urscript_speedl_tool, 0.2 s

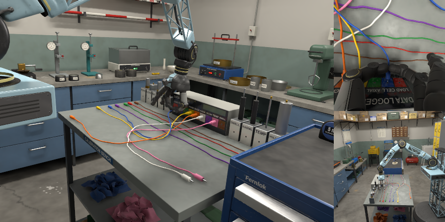R 44 347 1147, -15 99 2, -68 -12 73, 0, tips 0 -14 158, 30 104 172, 0 8 160, -30 104 171. Base. Camera 1242, 2 29 96, 100 -6 0

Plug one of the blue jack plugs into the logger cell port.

speedl(in_tool([-0.017, 0.000, 0.013, 0.00, 0.00, 0.00]), a=5)
rq_move(254)
set_thumb([0.000, 0.000, 0.000])
set_index([0.000, 0.000, 0.000])
set_middle([0.000, 0.000, 0.000])
set_ring([0.000, 0.000, 0.000])
set_base([0.000, 0.000, 0.00])
